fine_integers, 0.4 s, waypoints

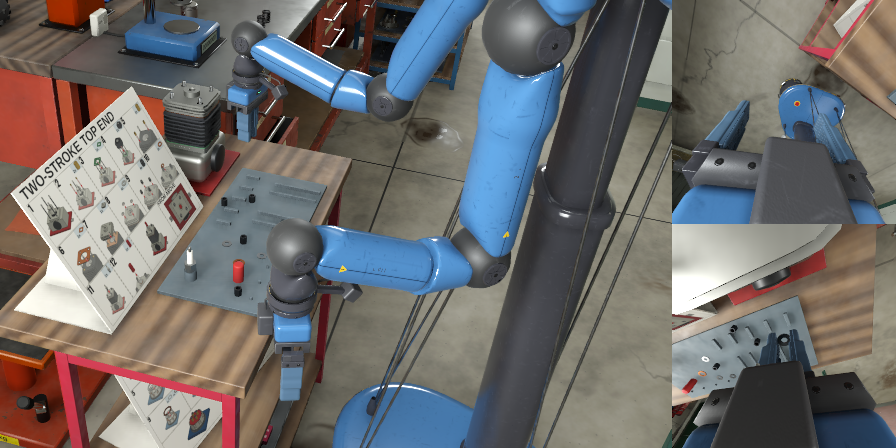R 505 -361 928, 0 -1 -100, -37 -93 0, 18. L 348 347 940, 0 0 -100, 17 -99 0, 94. Base. Camera 309 1145 1775, -1 -81 -58, -100 -4 8
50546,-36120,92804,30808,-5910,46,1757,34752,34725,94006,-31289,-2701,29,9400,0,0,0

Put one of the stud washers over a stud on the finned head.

55778,-35863,100814,30847,-5252,1018,0,34753,34699,94013,-31276,-2698,-60,9400,4,9,0
